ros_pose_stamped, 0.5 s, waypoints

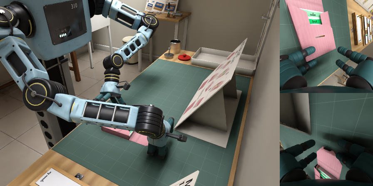R 583 -104 18, 0 57 -82, 7 -82 -57, 48, tips 19 -32 116, 19 32 116, -19 31 115, -19 -32 116. L 348 -102 37, 27 -63 -73, -20 -77 60, 48, tips 19 32 116, 19 -32 116, -19 -32 116, -19 32 115. Base. Camera 757 -598 552, -40 74 -55, 88 47 -1
right_pose: {position: {x: 0.5831, y: -0.1040, z: 0.0178}, orientation: {x: -0.953, y: -0.032, z: -0.010, w: 0.300}}
right_gripper: {position: 0.0478}
right_thumb: {thumb_x: 0.0186, thumb_y: -0.0320, thumb_z: 0.1156}
right_index: {index_x: 0.0186, index_y: 0.0320, index_z: 0.1156}
right_middle: {middle_x: -0.0186, middle_y: 0.0311, middle_z: 0.1149}
right_ring: {ring_x: -0.0186, ring_y: -0.0321, ring_z: 0.1157}
left_pose: {position: {x: 0.3477, y: -0.1025, z: 0.0371}, orientation: {x: 0.927, y: -0.051, z: 0.163, w: 0.332}}
left_gripper: {position: 0.0478}
left_thumb: {thumb_x: 0.0186, thumb_y: 0.0320, thumb_z: 0.1158}
left_index: {index_x: 0.0186, index_y: -0.0320, index_z: 0.1156}
left_middle: {middle_x: -0.0186, middle_y: -0.0324, middle_z: 0.1158}
left_ring: {ring_x: -0.0186, ring_y: 0.0317, ring_z: 0.1154}
base: {forward: 0.0000, left: 0.0000, turn_left: 0.000}

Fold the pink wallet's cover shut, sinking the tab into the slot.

right_pose: {position: {x: 0.5772, y: -0.0991, z: 0.0162}, orientation: {x: -0.954, y: -0.027, z: -0.010, w: 0.300}}
right_gripper: {position: 0.0483}
right_thumb: {thumb_x: 0.0186, thumb_y: -0.0315, thumb_z: 0.1159}
right_index: {index_x: 0.0186, index_y: 0.0328, index_z: 0.1159}
right_middle: {middle_x: -0.0186, middle_y: 0.0341, middle_z: 0.1170}
right_ring: {ring_x: -0.0186, ring_y: -0.0324, ring_z: 0.1161}
left_pose: {position: {x: 0.3496, y: -0.1020, z: 0.0317}, orientation: {x: 0.927, y: -0.047, z: 0.158, w: 0.336}}
left_gripper: {position: 0.0600}
left_thumb: {thumb_x: 0.0186, thumb_y: 0.0321, thumb_z: 0.1153}
left_index: {index_x: 0.0186, index_y: -0.0549, index_z: 0.1194}
left_middle: {middle_x: -0.0186, middle_y: -0.0327, middle_z: 0.1156}
left_ring: {ring_x: -0.0186, ring_y: 0.0322, ring_z: 0.1155}
